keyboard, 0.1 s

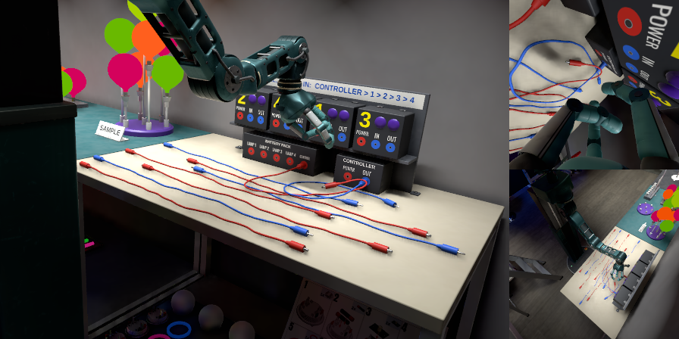R 194 248 1066, 67 73 -14, 70 -68 -21, 33, tips 0 30 107, 19 11 152, -19 11 152. Base. Camera 367, 2 29 96, 100 -8 0

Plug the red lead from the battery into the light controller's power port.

> d4 f17 k1 q3
